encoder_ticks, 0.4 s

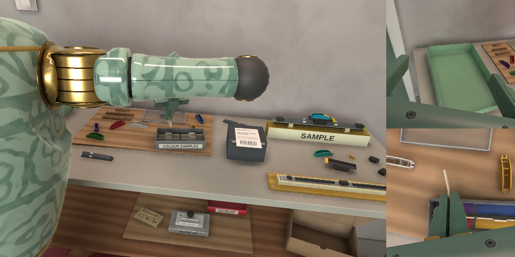R joints 88 89 -90 124 -128 69 7, 451 -395 91, 38 8 -92, 23 -97 2, 1. L joints 13 48 53 143 -119 108 -36, 387 337 334, 77 -48 -41, -55 -83 -6, 110. Torso joints 250. Base. Camera -412 -395 522, 87 -9 -49, -8 -100 4
3049,3062,1028,3463,597,2831,2131,1,2195,2593,2657,3673,693,3272,1644,110,250,0,0,2048

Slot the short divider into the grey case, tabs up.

3015,3188,1000,3527,552,2767,2292,0,2195,2593,2655,3673,692,3271,1645,110,250,0,0,2048
